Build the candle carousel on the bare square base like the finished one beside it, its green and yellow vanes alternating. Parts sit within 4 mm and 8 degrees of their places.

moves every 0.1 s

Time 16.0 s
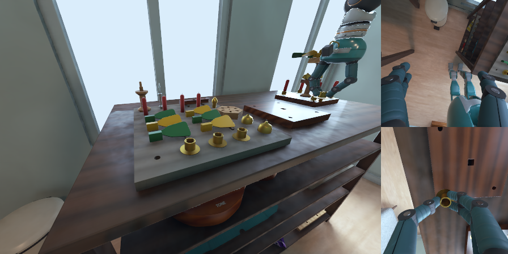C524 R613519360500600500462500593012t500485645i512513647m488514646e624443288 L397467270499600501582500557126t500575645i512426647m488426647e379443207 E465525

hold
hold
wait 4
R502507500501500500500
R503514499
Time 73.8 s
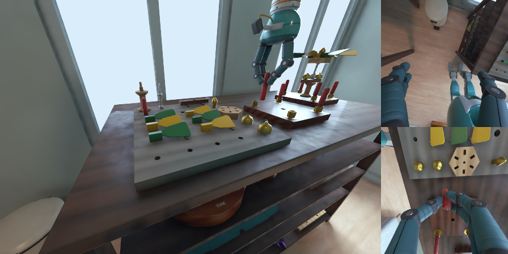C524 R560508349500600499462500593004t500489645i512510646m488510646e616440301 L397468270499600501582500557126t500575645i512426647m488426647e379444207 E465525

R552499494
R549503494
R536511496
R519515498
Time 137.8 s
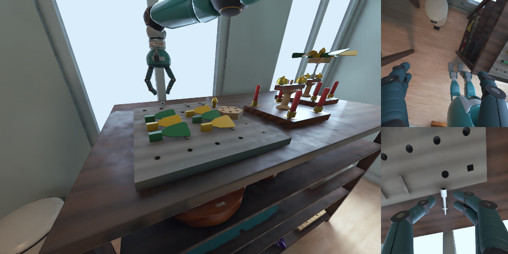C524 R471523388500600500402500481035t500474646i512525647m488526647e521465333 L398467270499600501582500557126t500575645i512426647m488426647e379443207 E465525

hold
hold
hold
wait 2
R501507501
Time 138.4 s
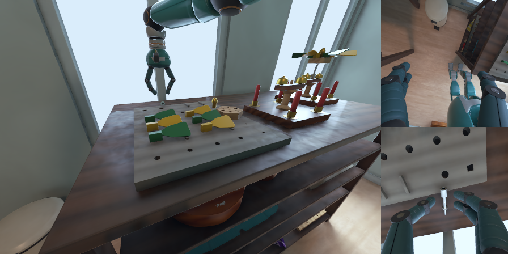C524 R471523388500600500402500481035t500474646i512525647m488526647e521465333 L397468270499600501582500557126t500575645i512426647m488426647e379443207 E465525

R501514501
R501521500
R501522500
R500519500
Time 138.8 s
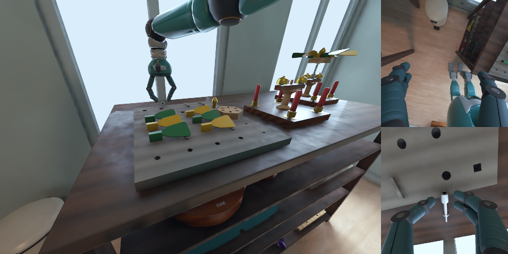C524 R471531388500600500402500481035t500474646i512525647m488526647e521469333 L397468270499600501582500557126t500575645i512426647m488426647e379443207 E465525

R500512500
R500506500
hold
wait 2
Rt500506500i500495500m500494500
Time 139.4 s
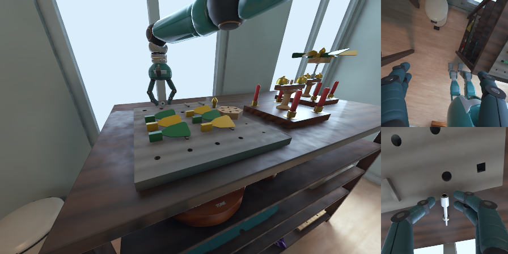C524 R471534388500600500402500481035t500474646i512525647m488526647e521471332 L397467270499600501582500557126t500575645i512426647m488426647e379443207 E465525

hold
hold
Rt500506500i500495500m500494500
Rt500505500i500495500m500494500
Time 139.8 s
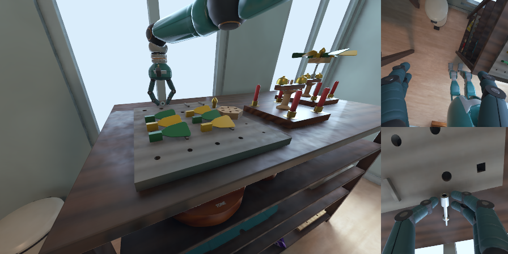C524 R471534388500600500402500481023t500480646i512520647m488520647e521471333 L397468270499600501582500557126t500575645i512426647m488426647e379443207 E465525

Rt500505500i500495500m500494500
Rt500505500i500495500m500494500
Rt500505500i500495500m500494500
Rt500501500i500495500m500499500
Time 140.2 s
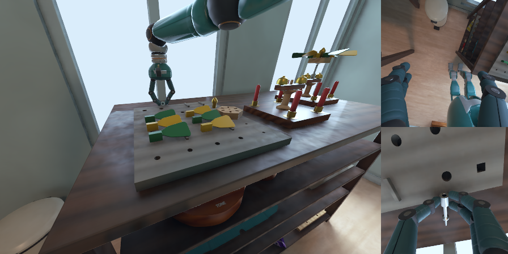C524 R471534388500600500402500481014t500484646i512515647m488515648e521471333 L397468270499600501582500557126t500575645i512426647m488426647e379443207 E465525

Rt500505498i500497499m500495498
Rt500513494i500492496m500490495
Rt500520490i500487494m500485493
Rt500520490i500486494m500485493
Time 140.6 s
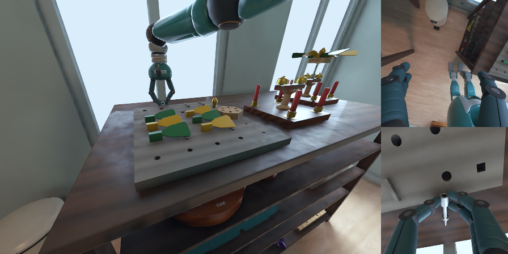C524 R471534388500600500402500481011t500486645i512514646m488513647e521471333 L397468270499600501582500557126t500575645i512426647m488426647e379443207 E465525

Rm500485494
Ri500485494
hold
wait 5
R500491500
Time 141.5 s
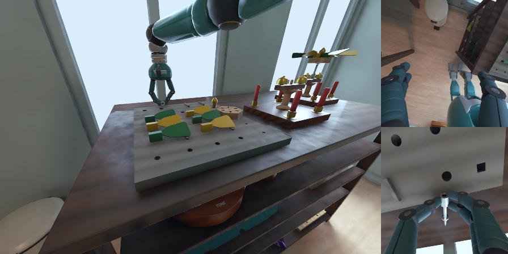C524 R471534388500600500402500481010t500486645i512514646m488513646e521471333 L397467270499600501582500557126t500575645i512426647m488426647e379443207 E465525

R500482500
R501475498500502500500
R502474495501506499500
R505479493501513497500t500517492i500484493m500489495e515486505
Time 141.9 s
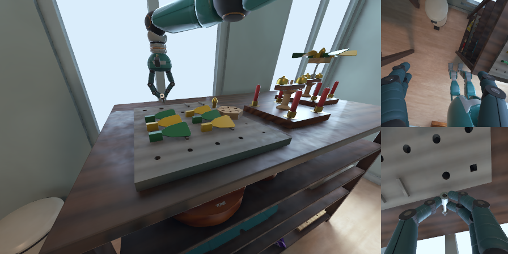C524 R472524388500600501401501485008t500487645i512514646m488511646e524466334 L398467270499600501582500557126t500575645i512426647m488426647e379443207 E465525

R507487490502519496500
R508494488503522496500
R508497488503522496500
R508499489503522497500
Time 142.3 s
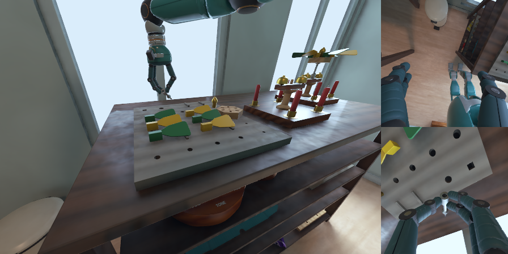C524 R475520383507600504401506515008t500487645i512514646m488511646e531463336 L398467270499600501582500557126t500575645i512426647m488426647e379443207 E465525

R507500489503522497500
R507501489504523497500
R506501489505523497500
R507501490505522497500
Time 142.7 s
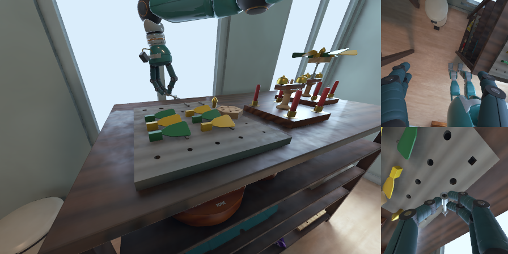C524 R478521378512599507412508547008t500487645i512514646m488511646e536463337 L397467270499600501582500557126t500575645i512426647m488426647e379443207 E465525

R507502490505522497500e505496501
R507503489505522497500
R507504489506522498500
R507507489506522498500
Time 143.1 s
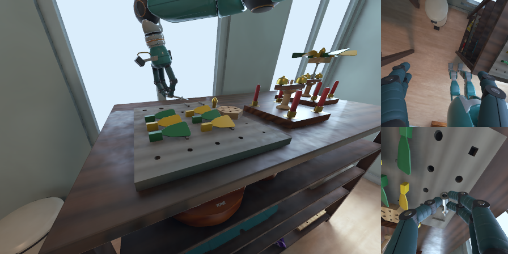C524 R481522374519598510432505573008t500487645i512514646m488511646e539462338 L397467270499600501582500557126t500575645i512426647m488426647e379443207 E465525

R507509490506521498500
R505514493505515498500
R503516496503508499500
R500511498501504500500
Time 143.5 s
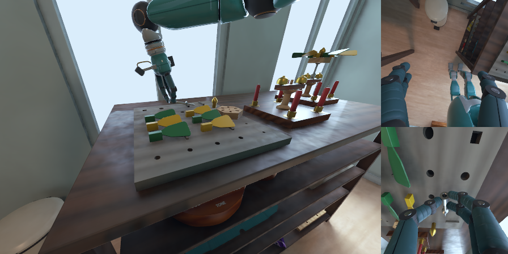C524 R483528371523596512451501587008t500487645i512514646m488511646e540465338 L397467270499600501582500557126t500575645i512426647m488426647e379443207 E465525

hold
hold
hold
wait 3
R497505497506499489500i500483492m500489496
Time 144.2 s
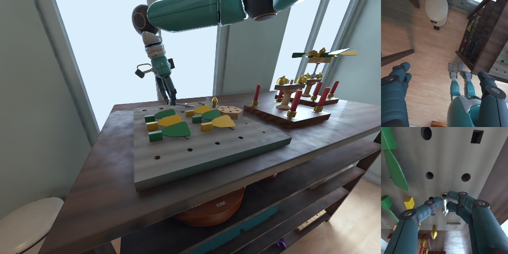C524 R483529371523597512452501588008t500487645i512514646m488511646e540466338 L397467270499600501582500557126t500575645i512426647m488426647e379443207 E465525

R494511496511499479500
R495511498509500483500
R501509501505500491500
hold
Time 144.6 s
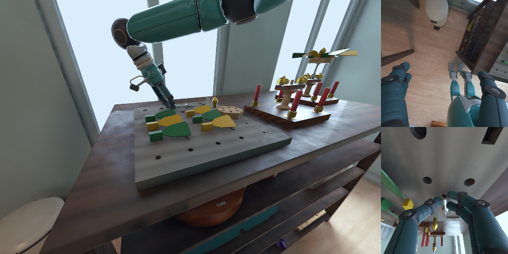C524 R483533370544587523452501588008t500487645i512514646m488511646e528468335 L398467270499600501582500557126t500575645i512426647m488426647e379443207 E465525

R502503500501500499500
hold
hold
Rt500509497i500491497m500495498
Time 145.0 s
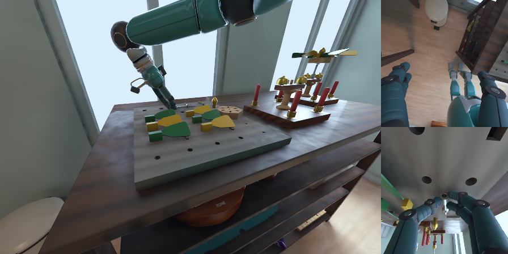C524 R483533370545586524452501588008t500487645i512514646m488511646e528469335 L397467270499600501582500557126t500575645i512426647m488426647e379443207 E465525

Rt500501500i500499500m500499500
Rt500499500i500502500m500502500
Rt500498499i500503500m500503500
Rt500497499i500505500m500505500
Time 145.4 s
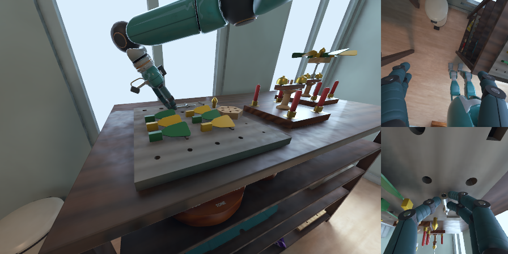C524 R483533370545586524452501588012t500484645i512515646m488512646e528469335 L397467270499600501582500557126t500575645i512426647m488426647e379443207 E465525

Rt500497499i500505500m500505500
Rt500497500i500506501
Rt500499500i500506501
Ri500506502
Ri500506502
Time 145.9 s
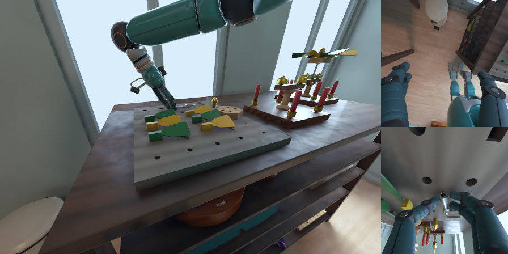C524 R483533370545586524452501588019t500481645i512518645m488517646e528469335 L397467270499600501582500557126t500575645i512426647m488426647e379443207 E465525

Ri500506502
hold
Ri500506502
Ri500506502
hold
Ri500506502
Ri500507502
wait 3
Ri500506502
hold
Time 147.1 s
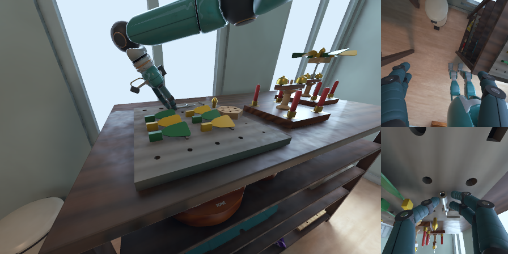C524 R483533370544586524452501588020t500481645i512520646m488517646e528469335 L397467270499600501582500557126t500575645i512426647m488426647e379443207 E465525

hold
R498498500
R495492498
R492483496i500502501m500501500
R490473495t500499500i500496499m500503500e493484497
